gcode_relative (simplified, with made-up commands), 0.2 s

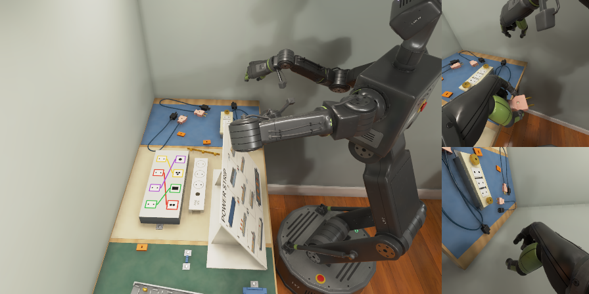R 612 -29 978, 50 -40 -77, 62 78 0, 23, tips 15 21 124, 15 73 125, 6 44 74, -10 40 66, -21 39 60. L 385 86 898, -11 -56 -82, -98 18 1, 17, tips 15 -25 124, 19 -67 125, 7 -46 62, -10 -43 55, -22 -42 50. Base. Camera -169 991 1768, 50 -52 -70, -71 -70 1

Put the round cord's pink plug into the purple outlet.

T1 G91 G1 X34.1 Y30.5 Z-16.7
T2 G91 G1 X-10.8 Y5.3 Z-1.9 A-0.1 B-0.1 C-2.8 S1.7
T2 M100 (thumb) -0.1 1.5 0.5
T2 M100 (index) -0.3 -1.1 0.6
